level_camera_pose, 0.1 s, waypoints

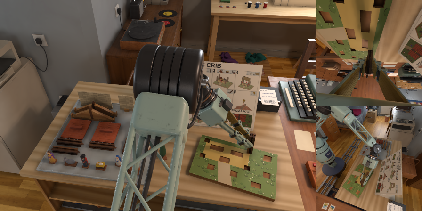R 341 801 670, 69 67 -25, 38 -4 93, 21. Base. Camera 888, -1 67 74, 100 2 0
R585700418569567475538496593021 B500500500

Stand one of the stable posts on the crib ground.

R587701418566570474537500593000
